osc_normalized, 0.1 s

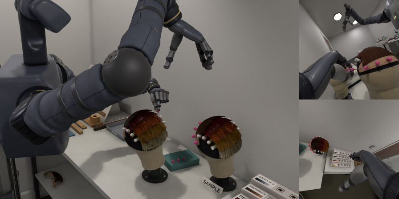R 487 -148 618, 0 0 -100, 100 0 0, 96, tips 15 -12 123, 21 106 124, 4 106 125, -13 107 122, -28 104 102. L 518 284 294, -7 -76 -65, -14 65 -75, 0, tips 15 -36 125, 17 -57 126, 7 -45 63, -10 -43 56, -22 -42 51. Base. Camera 189 -1001 849, 20 91 -36, 98 -21 3

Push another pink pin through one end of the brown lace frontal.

[0.000, 0.000, 0.000, 0.000, 0.000, 0.000, -1.00, 0.000, 0.000, 0.000, 0.000, 0.000, 0.000, 0.000, 0.000, 0.000, 0.000, 0.000, 0.000, 0.000, 0.000, 0.000, -0.011, -0.006, -0.011, 0.000, 0.000, 0.000, 0.99, 0.000, 0.000, 0.000, 0.000, 0.000, 0.000, 0.000, 0.000, 0.000, 0.000, 0.000, 0.000, 0.000, 0.000, 0.000, 0.000, 0.000, 0.000]
